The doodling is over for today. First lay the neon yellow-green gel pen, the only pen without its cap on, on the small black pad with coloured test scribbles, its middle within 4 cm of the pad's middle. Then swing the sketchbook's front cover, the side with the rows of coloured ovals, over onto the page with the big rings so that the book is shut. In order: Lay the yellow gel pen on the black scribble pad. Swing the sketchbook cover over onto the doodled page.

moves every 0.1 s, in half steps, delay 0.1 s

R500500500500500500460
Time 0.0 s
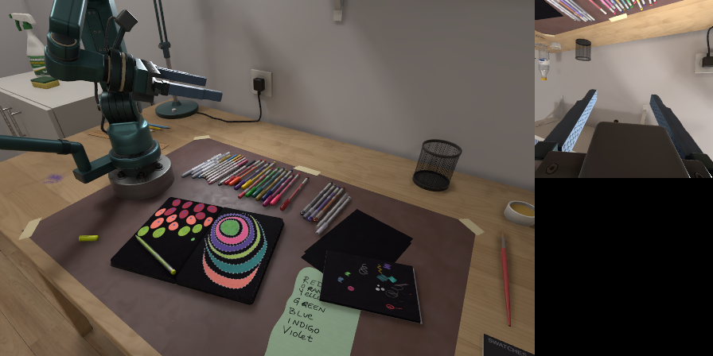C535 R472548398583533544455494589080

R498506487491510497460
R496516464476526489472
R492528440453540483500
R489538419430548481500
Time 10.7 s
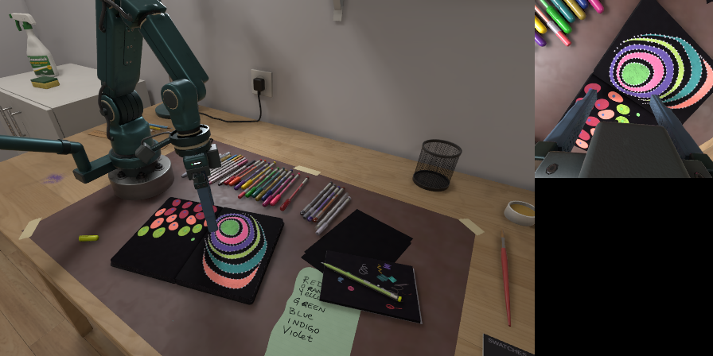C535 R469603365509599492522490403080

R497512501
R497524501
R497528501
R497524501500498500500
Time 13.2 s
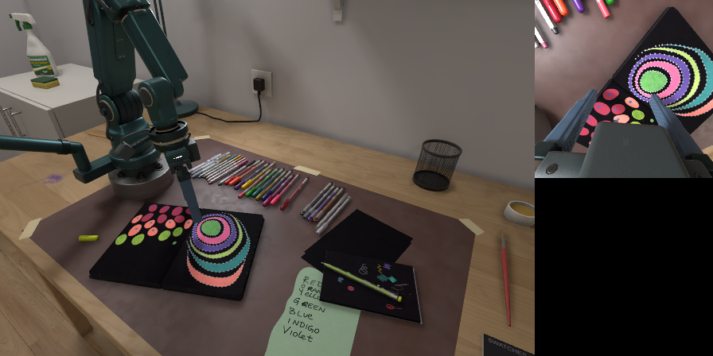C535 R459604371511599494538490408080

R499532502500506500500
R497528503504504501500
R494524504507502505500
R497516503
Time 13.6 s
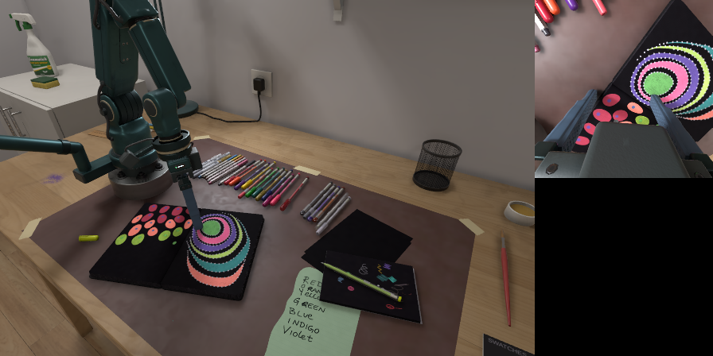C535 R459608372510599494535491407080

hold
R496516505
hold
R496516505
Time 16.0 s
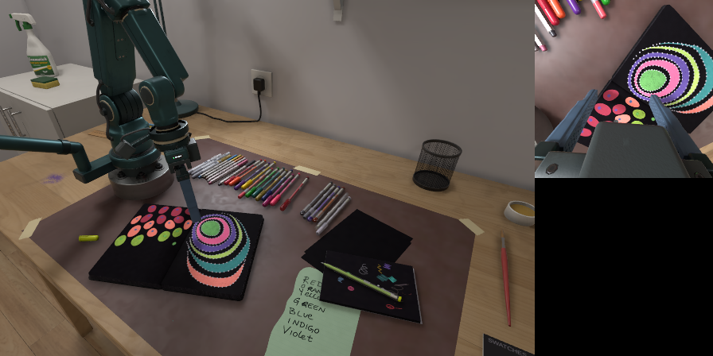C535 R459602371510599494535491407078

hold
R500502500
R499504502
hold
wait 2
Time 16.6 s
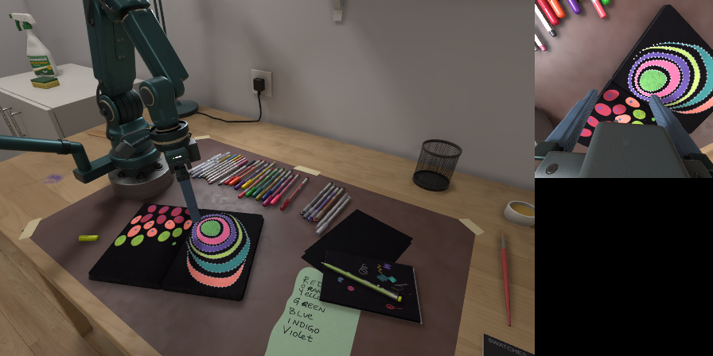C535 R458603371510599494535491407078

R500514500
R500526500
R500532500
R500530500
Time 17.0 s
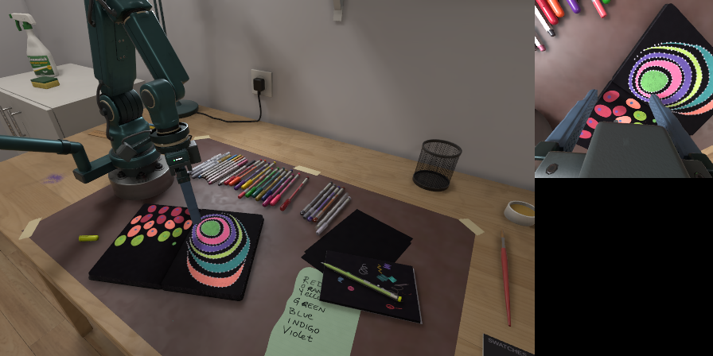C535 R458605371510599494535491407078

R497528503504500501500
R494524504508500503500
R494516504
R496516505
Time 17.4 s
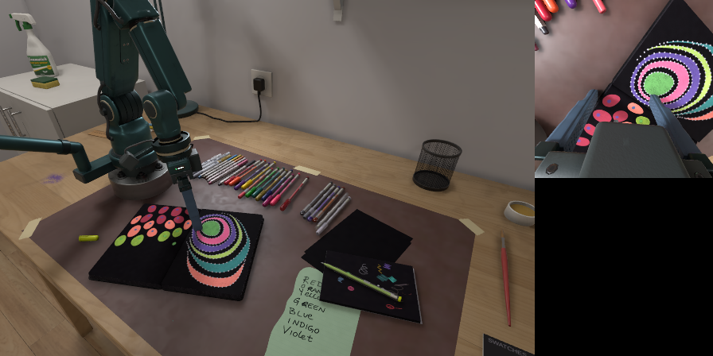C535 R458608371510599495536491407078

hold
hold
hold
hold
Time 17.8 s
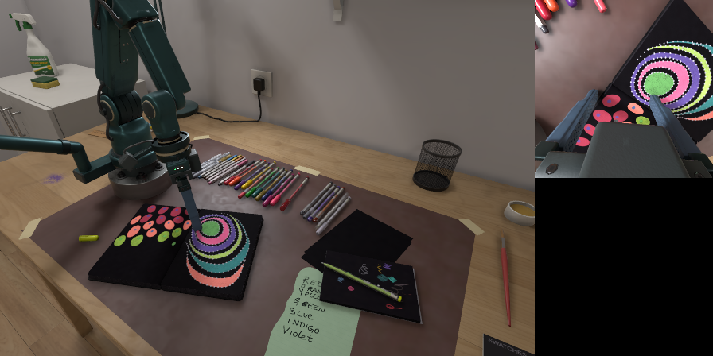C535 R458608371510599494536491407078

hold
hold
R497518503509498505494
R497520501509496505500
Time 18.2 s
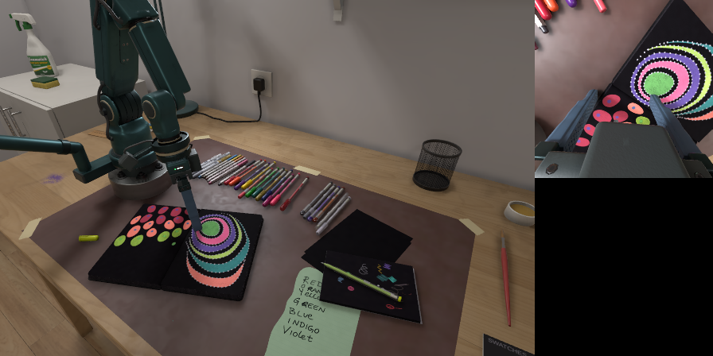C535 R458608371510599494536491407078

R497520503509496505494
hold
R495520507512498509500
R494520506516496514500
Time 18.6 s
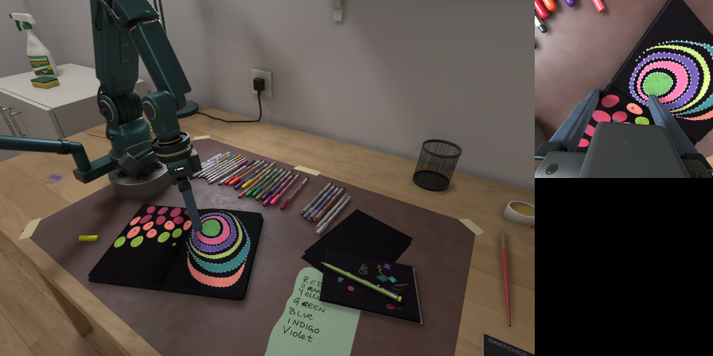C535 R458608371510599494536491407073

R493520508517496523494
R491518507520494528500
R490518509518494532500
R500500500500500500510
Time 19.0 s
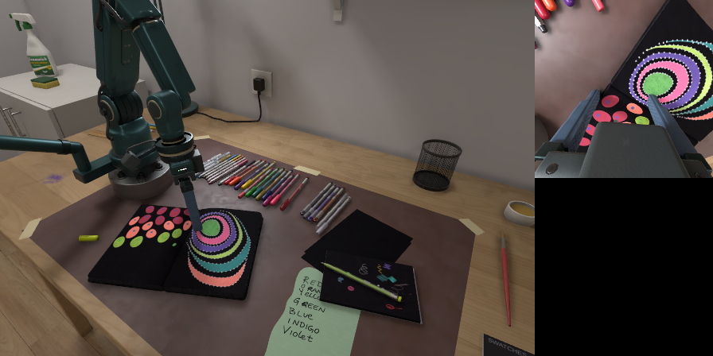C535 R458608371506600496536494407072

R500500500
R500500500502500501496
R500500500502498501494
hold
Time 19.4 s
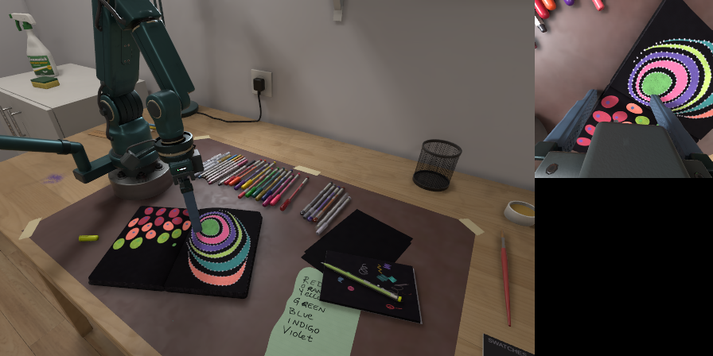C535 R458608371506600495536494407080

R499500502502500501500
hold
R499500502502500501504
R499496502
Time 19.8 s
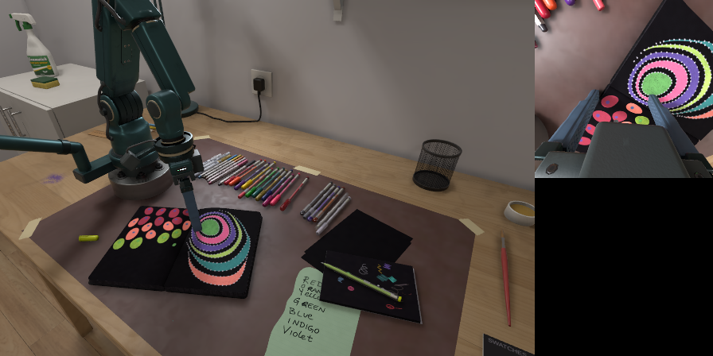C535 R458608371506600496536495407078

R500486500
R500468500
R500460500
R500468500
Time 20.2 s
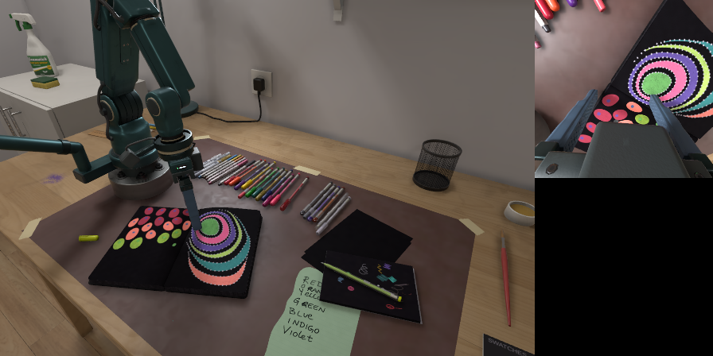C535 R458605371506600497537495407078

hold
hold
hold
R500500500497498497500
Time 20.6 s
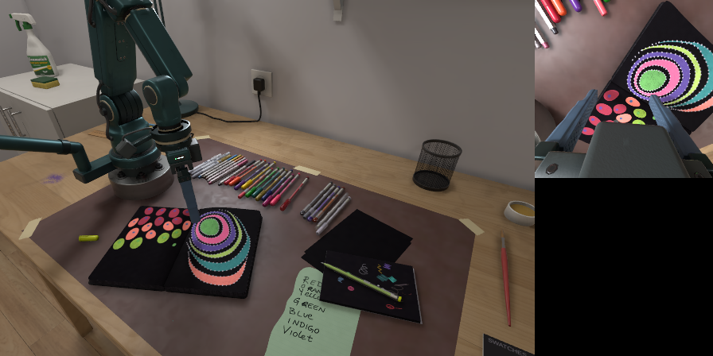C535 R458602371506600497537495407078

R497502501496494492500
R497504501496492492500
R496506501496492492500
hold
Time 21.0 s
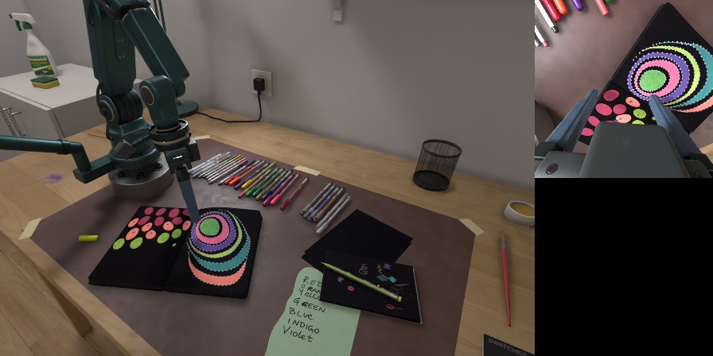C535 R458602371509599495539492408078

hold
hold
hold
R502514501
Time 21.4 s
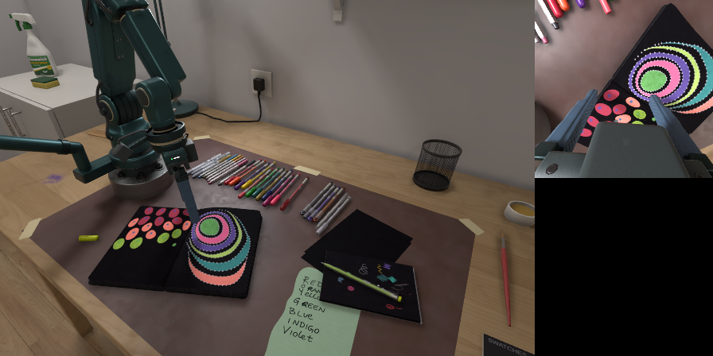C535 R457603371511599494540491409078

R502526501
R500532500
R500530500
R497528503504500501500
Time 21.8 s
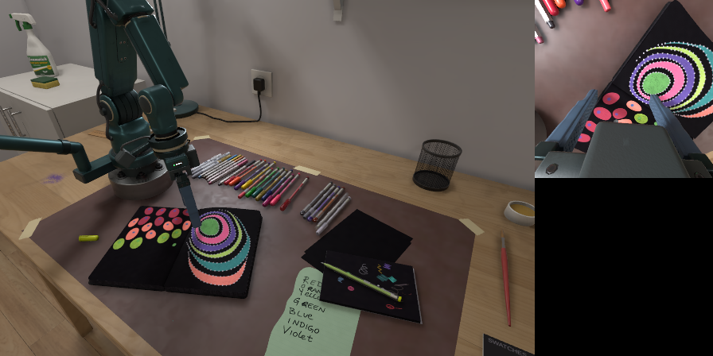C535 R458607371511599495541491409078

R496524505508500503500
R496516505508500503500
hold
hold
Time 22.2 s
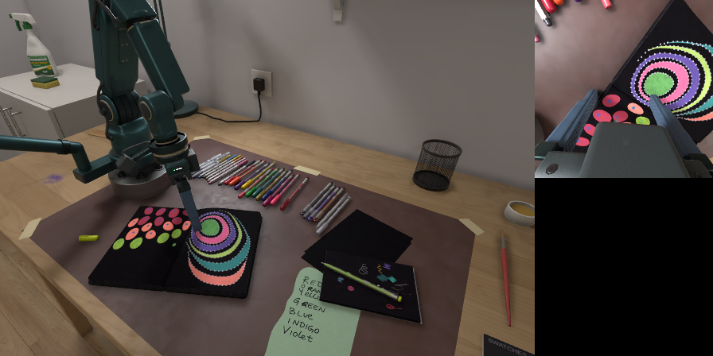C535 R458608371511599495541491409078

hold
hold
hold
hold
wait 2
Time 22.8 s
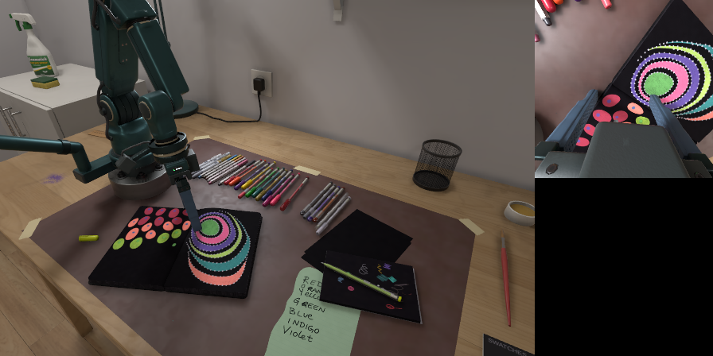C535 R458608371511599495541491409078

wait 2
R497518503507498505496
R497520501509496505500
R497520503508496507496
hold
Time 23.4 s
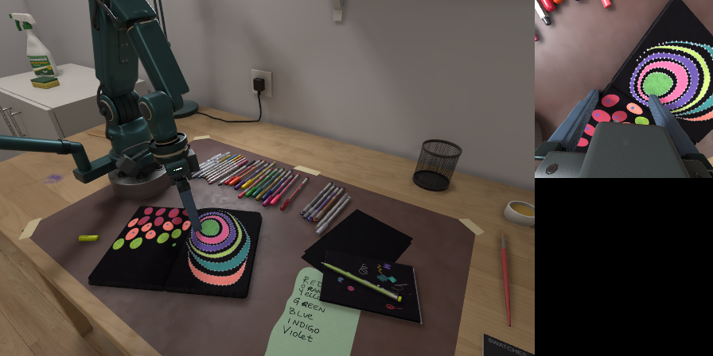C535 R458608370511599495541491409074

R496520505511498510496
R494520506515498516500
R493518508517496523500
R500500500500500500510
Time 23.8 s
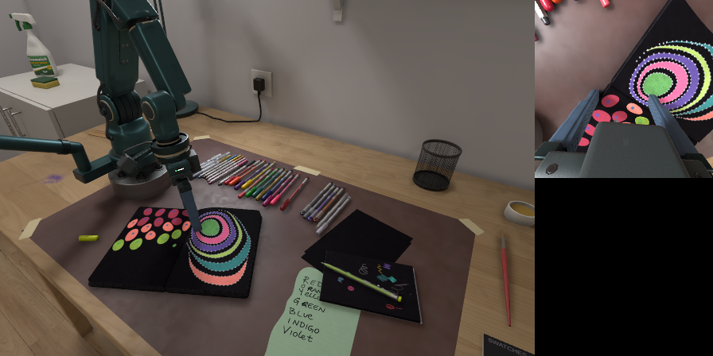C535 R458608370509600496541492409073

R500500500
R502500501500500500495
R499500502504500501496
hold
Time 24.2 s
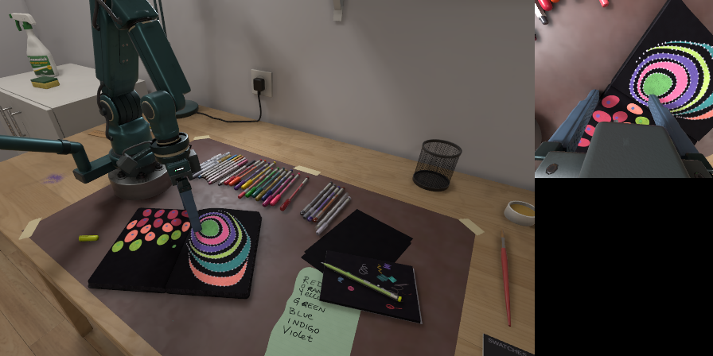C535 R458608370509599495541492409076

R500500500502500501500
R500500500500500500503
R500498500
R500494500
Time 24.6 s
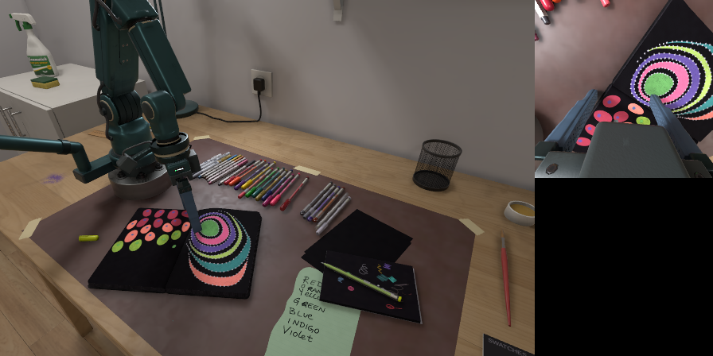C535 R458608370509599495541492409079

R500482500
R500464500
R500462500
R500472500
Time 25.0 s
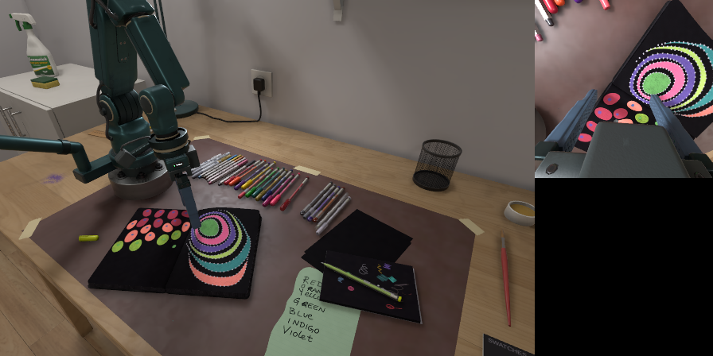C535 R458604370509599495541492409079

hold
hold
hold
R500502500
R498516499501498498500
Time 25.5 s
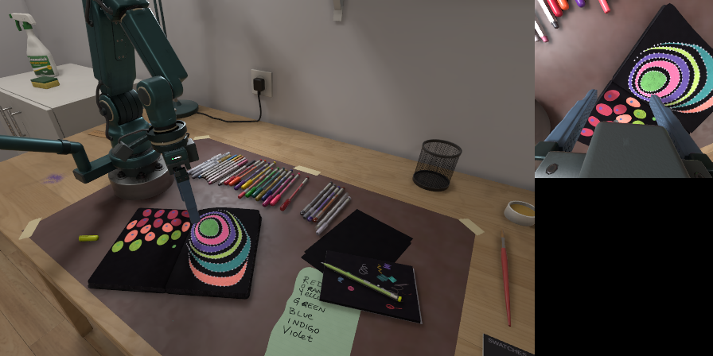C535 R458602370509599495541492409079

R499530497499496497500
R497536497
R498534499
R494528504504500501500
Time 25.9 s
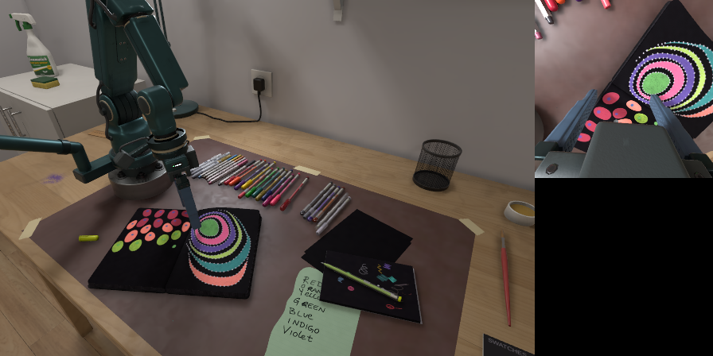C535 R457607370510599495543491410079

R494522506508500503500
R493514508
hold
hold
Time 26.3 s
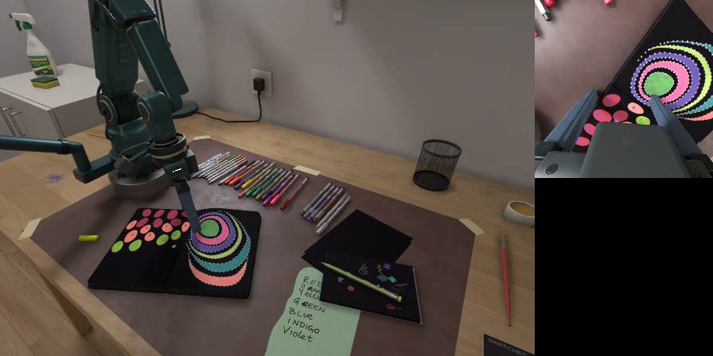C535 R457608370511599496543491410080

hold
hold
hold
hold
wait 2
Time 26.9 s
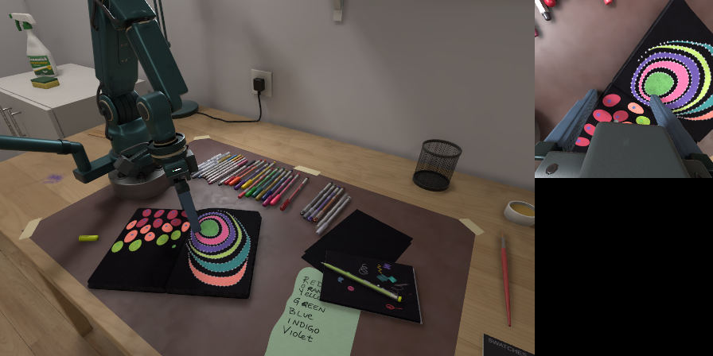C535 R457608370511599495543491410079

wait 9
R495514507
hold
hold
hold
hold
hold
hold
hold
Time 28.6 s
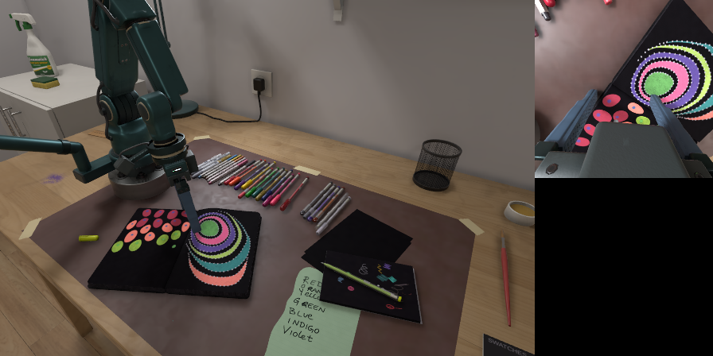C535 R457608370511599495543491410079

hold
hold
hold
hold
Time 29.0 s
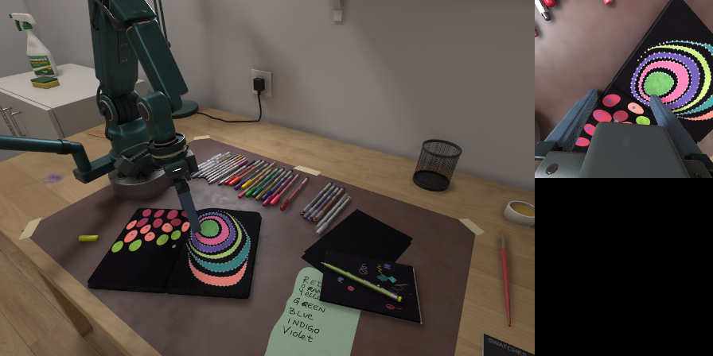C535 R457608370511599495543491410079

hold
hold
hold
hold
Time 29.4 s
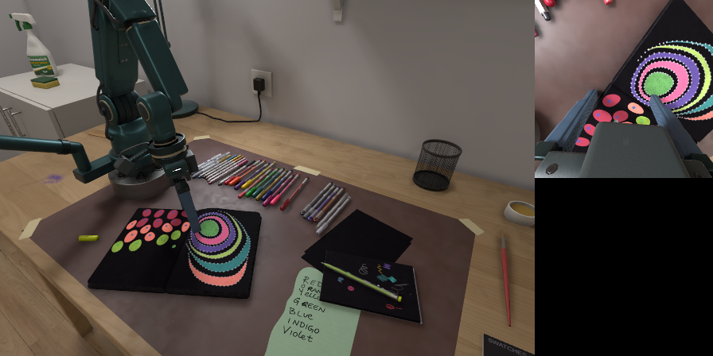C535 R457608370511599495543491410079

hold
hold
hold
hold
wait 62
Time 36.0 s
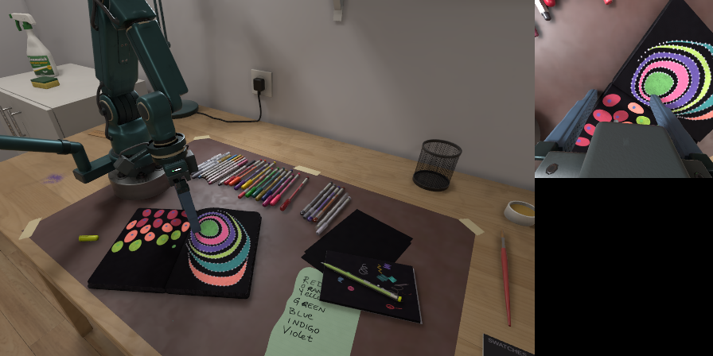C535 R457608370511599495543491410079

hold
hold
hold
hold
hold
hold
hold
hold
hold
hold
hold
hold
hold
hold
hold
hold
hold
hold
hold
hold
R495514507
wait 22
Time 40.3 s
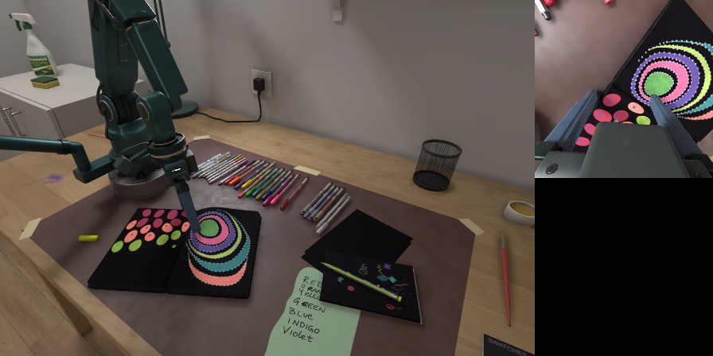C535 R457608370511599495543491410079

hold
hold
hold
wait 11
R496514505507498505495
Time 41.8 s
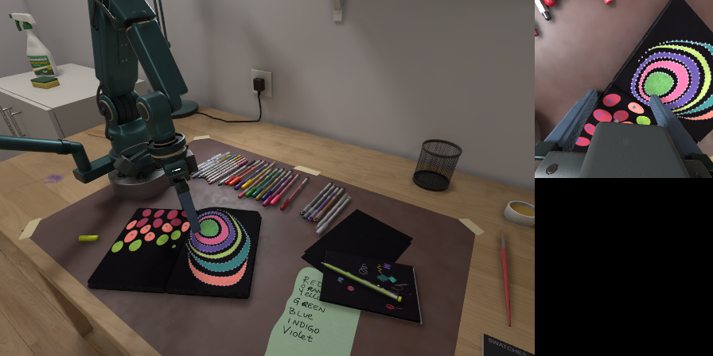C535 R457608370511599495543491410079

R497516503507496505500
R495516502507496505495
hold
R496516505509498510500
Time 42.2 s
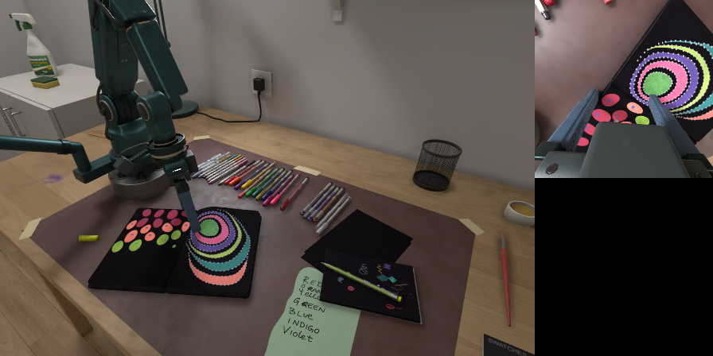C535 R457608370511599495543491410075

R495514507514498516500
R493514508515496523505
R491514507517496530500
R491512507516496533500
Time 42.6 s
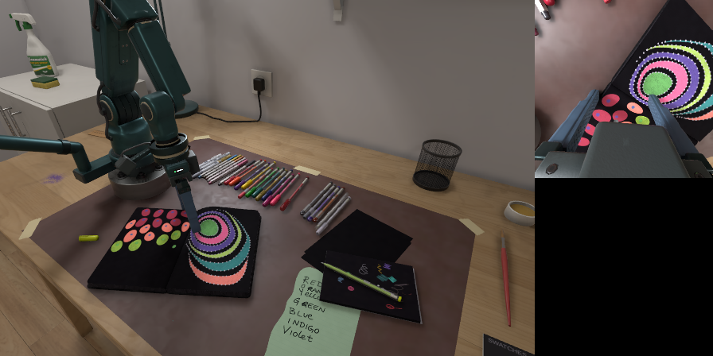C535 R457608370507600497543494410074

R491512507515496535500
R492512505515496535500
R492512505514496537500
R494512504514496537505
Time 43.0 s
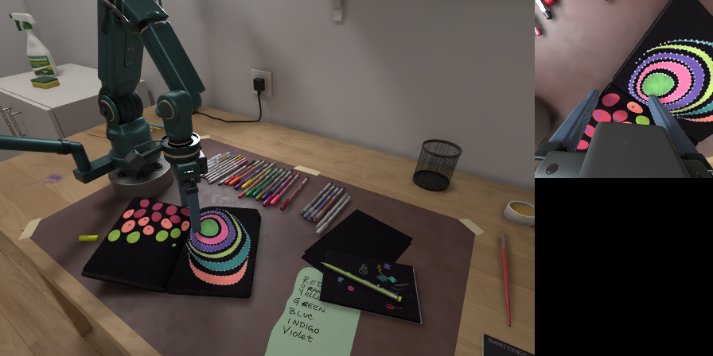C535 R457607370492600500544503410073

R494514504512496536500
R494516504511496527500
hold
R492518505511496510505
